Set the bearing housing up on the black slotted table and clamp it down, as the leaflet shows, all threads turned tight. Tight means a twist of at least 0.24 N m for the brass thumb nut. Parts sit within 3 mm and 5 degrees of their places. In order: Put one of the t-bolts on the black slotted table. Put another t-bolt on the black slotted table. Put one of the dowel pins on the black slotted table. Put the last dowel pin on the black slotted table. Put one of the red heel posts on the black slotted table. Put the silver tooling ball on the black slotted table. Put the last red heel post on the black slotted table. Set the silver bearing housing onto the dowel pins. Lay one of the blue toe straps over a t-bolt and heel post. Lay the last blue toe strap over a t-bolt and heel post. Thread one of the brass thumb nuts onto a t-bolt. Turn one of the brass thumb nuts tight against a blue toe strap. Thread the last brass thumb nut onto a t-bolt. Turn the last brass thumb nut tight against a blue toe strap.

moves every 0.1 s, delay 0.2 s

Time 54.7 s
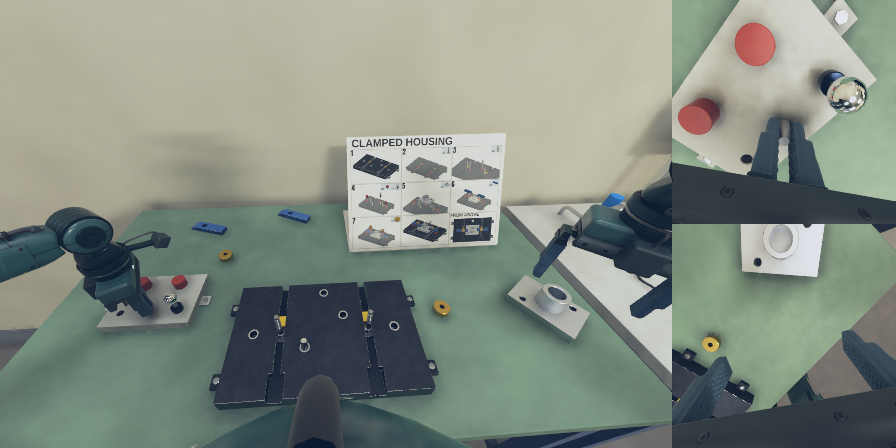C540 R594585307500600500580500440110e632542244 L399619324500600499555500416010e367553258 E497540

L521461500
L534466499e505491516
L544477499
L550488499
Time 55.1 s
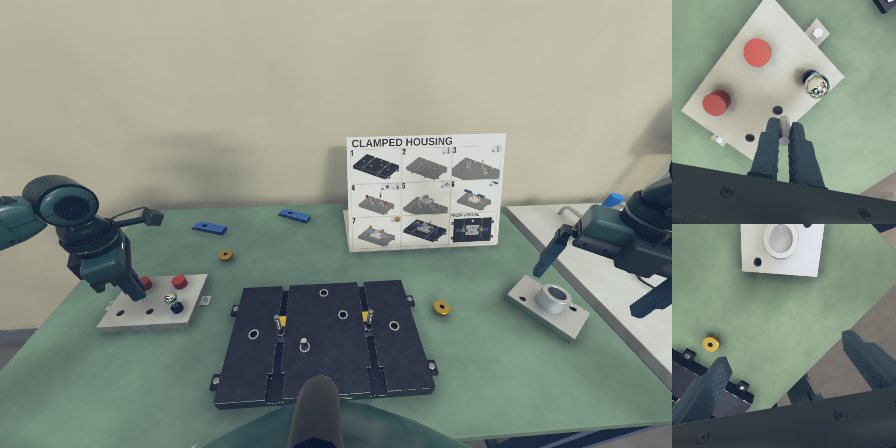C540 R594585307500600500580500440110e632542244 L404605324500600500555500416010e367550259 E497540

L553496498
L553500498
L552503498
L553506498
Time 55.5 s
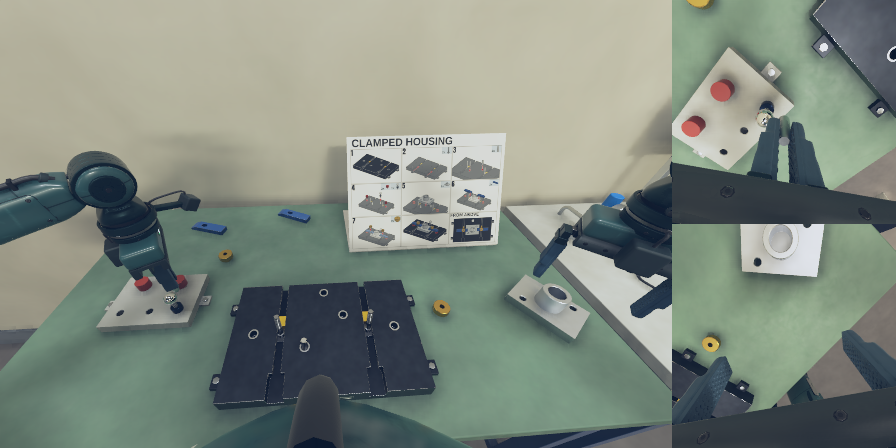C540 R594585307500600500580500440110e632542244 L424598323499600500554500416010e372549270 E497540

L553508498
L553508498e530505532
L552508498e534505531
L552509499e536506529
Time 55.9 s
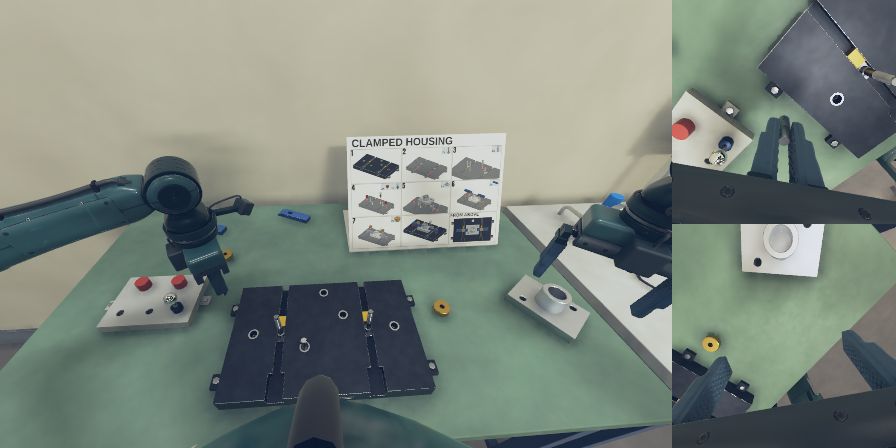C540 R594585307500600500580500440110e632542244 L447600322499600499555500416010e383552284 E497540

L552511498
L552510498
L552510498
L551510499
